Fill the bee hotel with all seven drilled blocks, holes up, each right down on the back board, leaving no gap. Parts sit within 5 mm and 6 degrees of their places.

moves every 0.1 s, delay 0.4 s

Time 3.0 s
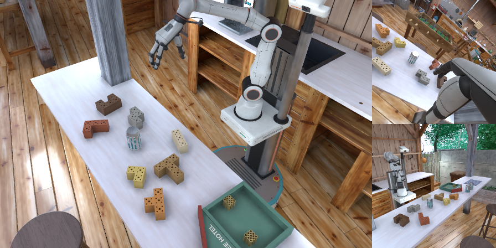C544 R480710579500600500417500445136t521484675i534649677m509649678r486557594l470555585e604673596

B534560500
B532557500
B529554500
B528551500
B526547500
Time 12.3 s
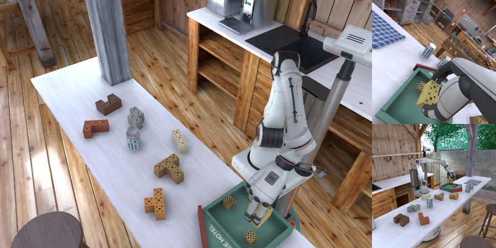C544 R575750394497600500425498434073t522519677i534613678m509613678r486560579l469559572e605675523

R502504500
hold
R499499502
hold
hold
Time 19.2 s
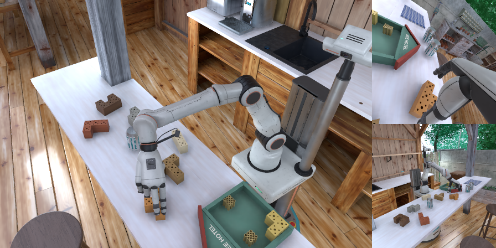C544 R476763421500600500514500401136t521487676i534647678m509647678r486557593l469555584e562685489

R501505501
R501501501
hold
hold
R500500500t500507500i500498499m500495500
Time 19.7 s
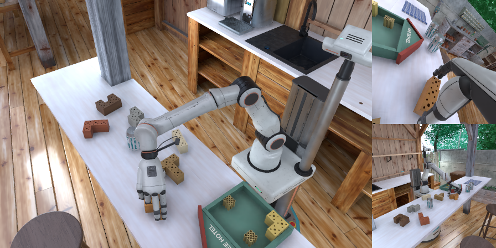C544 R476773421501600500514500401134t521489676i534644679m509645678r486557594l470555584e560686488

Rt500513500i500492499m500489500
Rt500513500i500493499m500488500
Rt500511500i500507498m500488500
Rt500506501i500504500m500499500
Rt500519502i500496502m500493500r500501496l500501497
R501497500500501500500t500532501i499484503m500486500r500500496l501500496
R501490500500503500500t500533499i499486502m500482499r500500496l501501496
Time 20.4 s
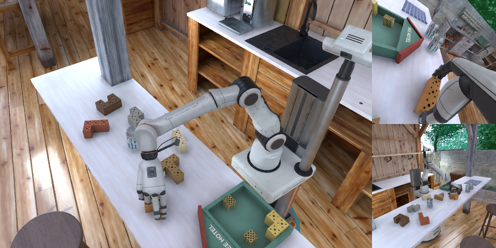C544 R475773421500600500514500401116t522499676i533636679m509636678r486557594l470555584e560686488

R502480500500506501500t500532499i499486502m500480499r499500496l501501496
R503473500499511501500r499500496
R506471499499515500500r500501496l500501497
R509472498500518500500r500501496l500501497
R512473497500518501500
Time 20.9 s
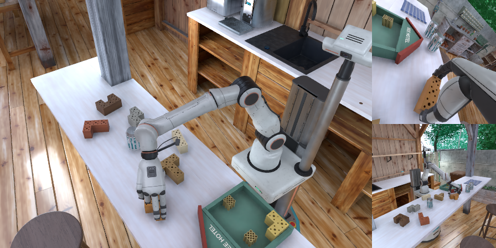C544 R475772421501600500512500401113t522503677i533638680m509637678r486557590l471556581e561685488

R516475496500518501500t501532499r500501496l500501497
R519477495500518501500
R522481493500518500500r500501497l500501497
R524484493500518500500r499502498l500501498
R526487492500518500500
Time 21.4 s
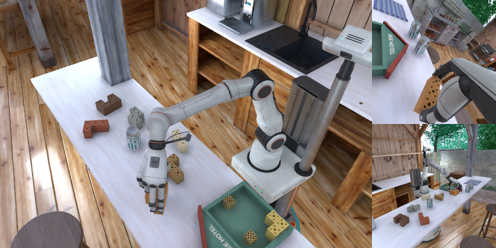C544 R479758420500600500484500401113t522503677i533638679m509637678r486558584l470558576e574679492

R527488492500518501500
R527491492500518501500r500502499
R527493492500518500500
R528495491500519500500
R528496491500518500500
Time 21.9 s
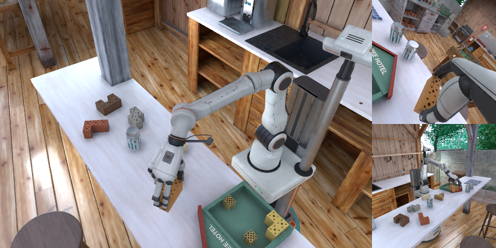C544 R490749416500600500451500413113t522503677i533638679m509637678r486560580l469559572e592674498

R528497491500518500500
R527497491500518499500
R527498491500518499500
R527499491500518500500
R527500492500518500500
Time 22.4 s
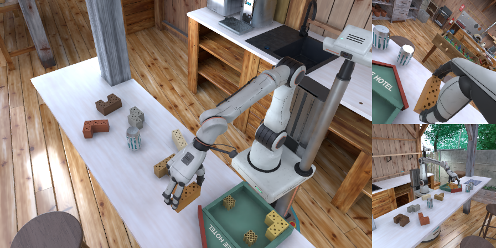C544 R505746412499600500424499435113t522503677i533638679m509637678r486561579l469559572e605673505

R527500492501519499500
R527499492501519498500
R527500491501518499500
R527500491501518499500
R527500491500519499500
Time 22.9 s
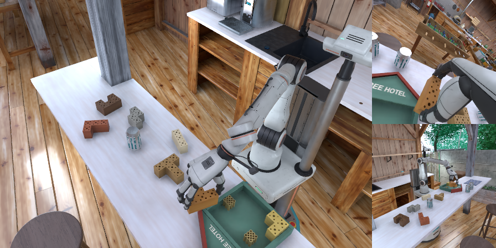C544 R520746407498600500407498464113t522503677i533638679m509637678r486561579l469559572e607673510

R527500492500519498500
R528500492501518498500
R528501492501518498500
R528501491501518498500
R527501491501518498500
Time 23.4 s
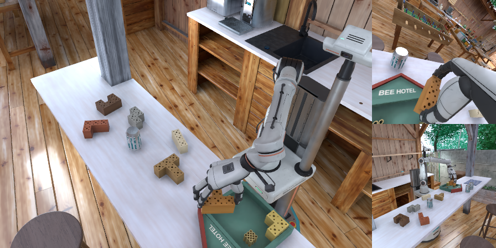C544 R534745402497600500400497499113t522503677i533638679m509637678r486561579l469559572e604673505

R527501492501519498500
R527501492501519498500
R527501492501519497500
R528503492501519497500
R527504492501518498500
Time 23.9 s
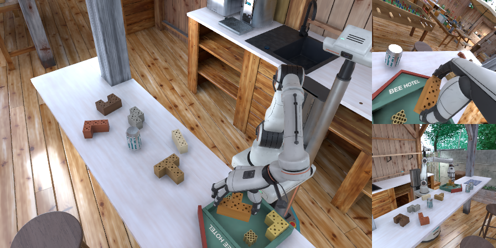C544 R549745397498600500405498532113t522503677i533638679m509637678r486561579l469559572e601674493

R526507492500518498500
R524510493500518498500
R518513496501515498500
R511514498501512498500
R504509500500507498500
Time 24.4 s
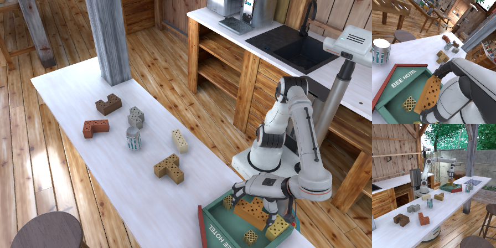C544 R564746392498600501422498563113t522503677i533638679m509637678r486561579l469559572e601677478

R501503501500502498500
hold
R500499501
R500500501
R499505500499500498500
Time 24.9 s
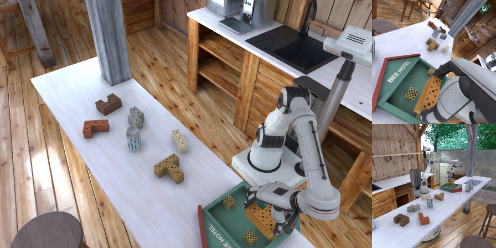C544 R572752390499600502440498580113t522503677i533638679m509637678r486561579l469559572e602680469

R498510499
R498511500499500499500
R499510501
R500509502
R501509502
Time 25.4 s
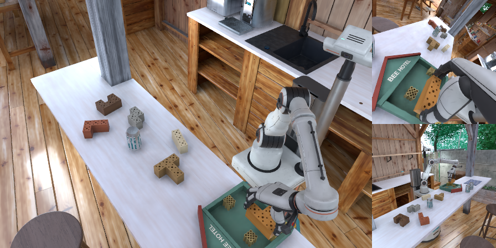C544 R572753390501600501440500580113t522503677i533638679m509637678r486561579l469559572e601680469

R501509502
R500510501
R500513500
R500516499
R500515500
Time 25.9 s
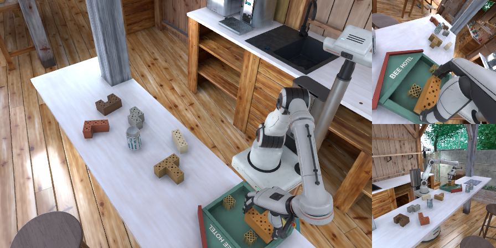C544 R572759389502600501440501580113t522503677i533638679m509637678r486561579l469559572e601681468

R500511501
R501506501
hold
hold
hold
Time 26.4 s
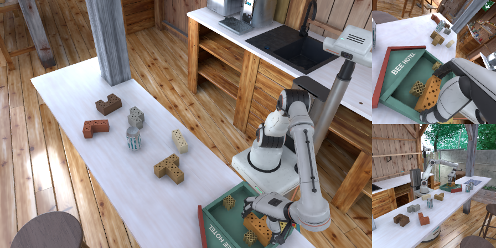C544 R571767389502600501440501580113t522503677i533638679m509637678r486561579l469559572e601682466

R500499501t500516500i500494501m500490500
R500500501t500499500i500499500m500499500
Ri500501500m500501500
Rt500499500m500501500
Rt500499500i500502500m500502500
Rt500498500i500502500m500502500
Rt500488500i500505499m500507500r500497504l501498504
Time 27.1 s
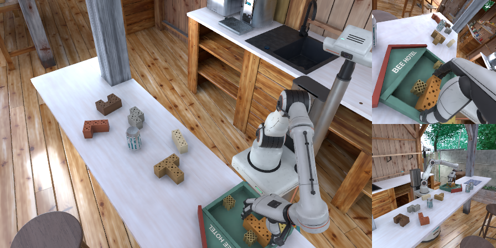C544 R571769389502600501440501580115t522503677i533639679m509638678r486561579l469559572e601682466

Rt500489500i500505499m500506500r500496505l500498505
R499500502t500492499i500505498m500503500r500497510l501497508
Rl500499505
Ri500502499m500499500r500499505l500500504
Ri500503499r500500503l501500502
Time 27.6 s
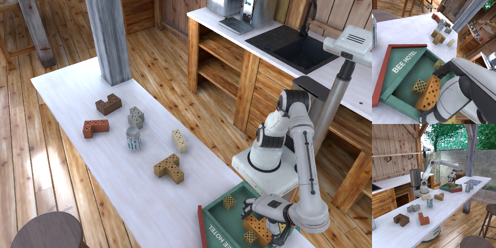C544 R572769389502600501440501580125t522497677i534643679m509642678r486561580l469559573e601682466

Rr500500503l501500502
Rt500499500r500500503l501500502
R500494501t501497499i501506498m500501500l500500502
R501485501t500497499i501504498
R501478501l500499501
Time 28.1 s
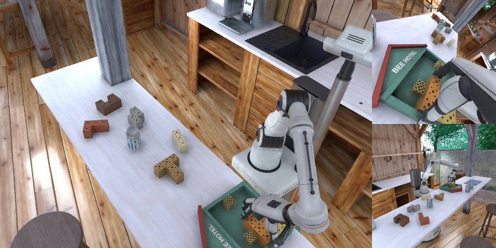C544 R571769389502600501440501580133t522489676i533642679m509645678r486557590l469556581e601682466

R500475502t499499500i500503499l501499501
R500480501
R500490501
hold
hold
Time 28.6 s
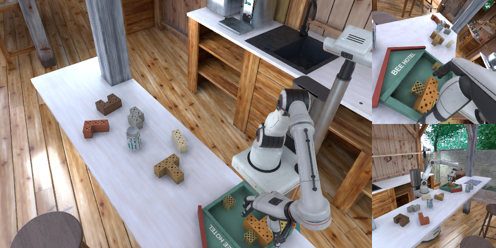C544 R572764389502600500440501580136t522487676i534641679m509646678r486557593l469556584e601681467

hold
B500497500
B501489500
B501478500
R498499503 B502466500
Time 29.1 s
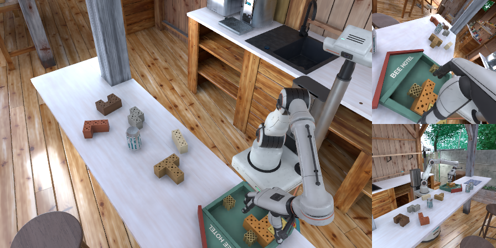C544 R572759389502600501440501580136t521486676i533643679m509646678r486557594l470555584e601681468

B502456500
B503447500
B504440500
B504437500
B504435500
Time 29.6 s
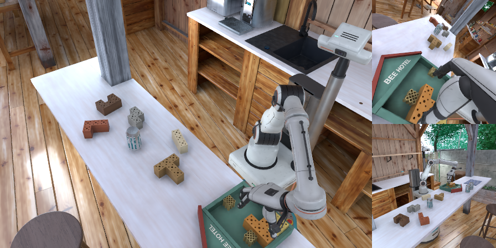C544 R567759396502600501440501580136t521486676i533643679m509646678r486557594l470555584e596681475

B503435500
B503437500
B503442500
B503450500
B503458500
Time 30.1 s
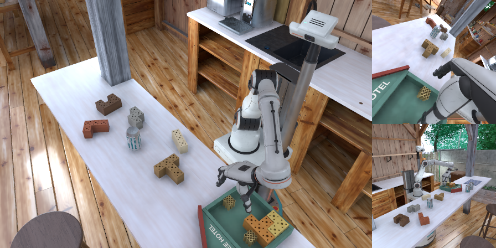C544 R547759421502600501440501580136t521486676i533643679m509646678r486557594l470555584e577681500

B502468500
B501479500
hold
hold
hold
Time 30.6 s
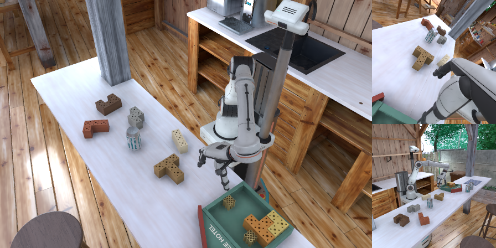C544 R529759445502600500440501580136t521486676i533643679m509646678r486557594l470555584e559681524

hold
hold
R499488502t500505501i500502499m500497500
R498477502t500510501i500496499m500492500
R488471507t500514500i500492499m500488500
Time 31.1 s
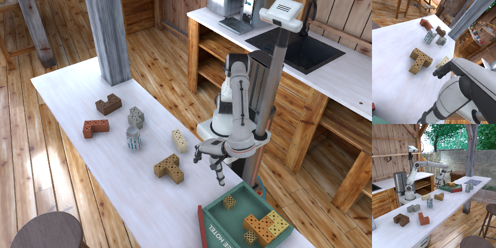C544 R527759449502600501440501580136t521486676i533643679m509646678r486557594l470555584e556681528

R475474513t500511500m500488500
R463482520500499500500t500503500i501492499m500495500
R455491524t500503500i500496500m500495500
R453497527t500503500i500501500m500499500
R453499530500499501500t500509500i500500501m500497500r500500498l500500499
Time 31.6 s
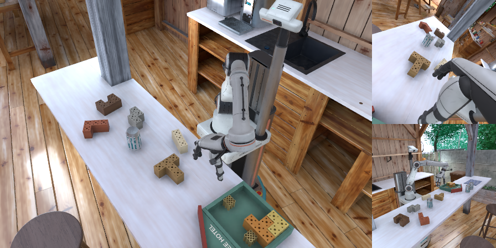C544 R524751450502600500440501580120t521496677i533637679m509638678r486557594l470555584e555680530

R454499532t500501500i500499500r499500500l500501500
R456499533t500505500i500494500m500496500r500501498l500500499
R457499535t500497500i500498499m499500500r500500501l500500501
R458499537501499502500t500497500m500501500
R460499538
